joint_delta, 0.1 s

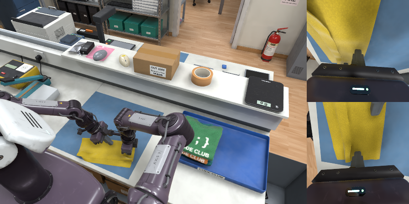R joints 95 3 -121 84 -57 9 65, 455 29 19, -2 5 -100, 96 29 0, 0. L joints 83 56 -112 104 -39 2 -118, 469 150 17, 14 -45 -88, 96 29 0, 0. Torso joints 787. Base. Camera -15 -320 975, 64 28 -72, 40 -92 -1

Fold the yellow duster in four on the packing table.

R497503500508502493503500 L498498499497502499499500 B500500500
